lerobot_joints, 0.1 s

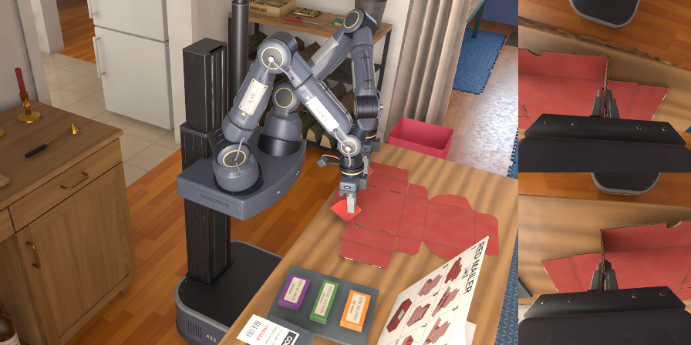R joints -45 33 -39 111 1 39 0, 443 -132 65, 13 3 -99, -16 99 0, 3. L joints 4 33 35 115 -53 55 74, 405 91 64, 12 2 -99, -17 99 0, 3. Torso joints 491. Base. Camera 783 -1351 990, -39 74 -55, 87 49 3
{"right_j1.pos": -44.8, "right_j2.pos": 33.2, "right_j3.pos": -38.9, "right_j4.pos": 110.5, "right_j5.pos": 0.9, "right_j6.pos": 38.5, "right_j7.pos": 0.2, "right_grip.pos": 2, "left_j1.pos": 4.2, "left_j2.pos": 32.9, "left_j3.pos": 35.5, "left_j4.pos": 114.9, "left_j5.pos": -52.5, "left_j6.pos": 55.2, "left_j7.pos": 73.8, "left_grip.pos": 2, "t1.pos": 491.5, "forward.pos": 0.0, "left.pos": 0.0, "turn_left.pos": 0.0}

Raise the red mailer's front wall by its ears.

{"right_j1.pos": -38.5, "right_j2.pos": 39.7, "right_j3.pos": -37.9, "right_j4.pos": 99.6, "right_j5.pos": 5.0, "right_j6.pos": 57.8, "right_j7.pos": 1.6, "right_grip.pos": 3, "left_j1.pos": 7.2, "left_j2.pos": 44.2, "left_j3.pos": 38.6, "left_j4.pos": 98.5, "left_j5.pos": -42.5, "left_j6.pos": 70.0, "left_j7.pos": 54.7, "left_grip.pos": 3, "t1.pos": 491.0, "forward.pos": -0.1, "left.pos": 0.0, "turn_left.pos": 0.0}
